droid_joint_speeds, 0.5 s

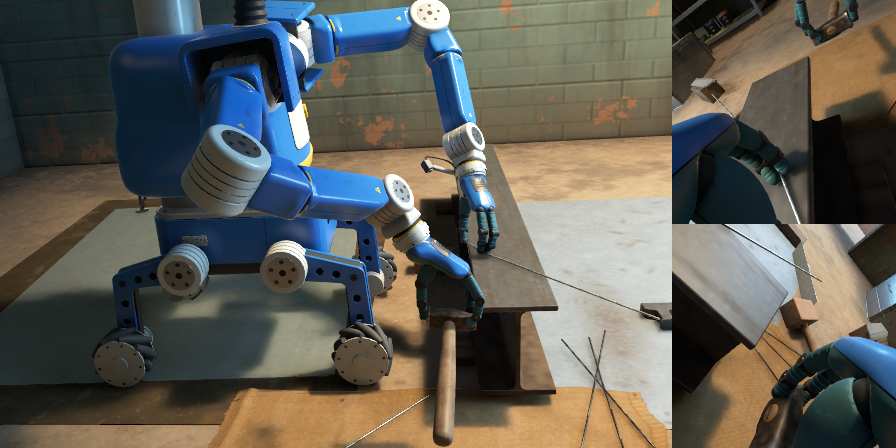R joints 7 82 -42 131 22 -62 73, 408 -340 213, -7 -10 -99, 99 -13 -6, 58, tips 14 11 125, 25 79 125, 0 89 126. L joints 90 39 -120 102 43 -5 61, 479 -14 215, -12 -10 -99, -45 89 -3, 60, tips 16 -9 125, 21 -84 126, 4 -84 125. Torso joints 21. Base. Camera 379 -1467 784, -12 94 -33, 99 10 -8

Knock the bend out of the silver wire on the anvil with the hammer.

[0.00, 0.00, 0.00, 0.00, 0.00, 0.00, 0.00, 0.55, 0.000, 0.000, 0.000, 0.000, 0.000, 0.000, 0.000, 0.000, 0.000, 0.28, -0.25, -0.41, -0.22, -0.02, 0.57, 0.03, 0.37, -0.002, 0.000, -0.002, 0.000, 0.000, 0.000, 0.000, 0.000, 0.000, 0.000, 0.000, 0.000, 0.000]
